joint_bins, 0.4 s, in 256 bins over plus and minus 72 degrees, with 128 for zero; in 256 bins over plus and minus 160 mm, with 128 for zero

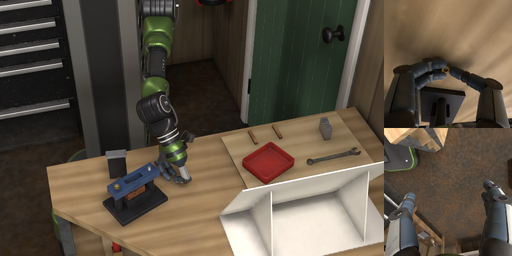R joints -2 55 20 1 -115 2, 660 -198 184, 0 0 -100, 100 0 0, 126, tips 0 -75 146, 12 74 147, -12 74 147. L joints 4 -1 77 -35 -51 -119, 485 300 2, 0 0 -100, 66 75 0, 4, tips 0 11 129, 12 -11 131, -12 -10 131. Torso joints 828. Base. Camera 1667 448 1285, -74 -6 -67, -8 100 0

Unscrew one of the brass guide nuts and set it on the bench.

128 128 128 128 128 128 255 128 128 128 128 128 128 128 128 128 128 128 128 128 128 128 35 128 132 128 128 124 128 128 123 127 128 128 128 128
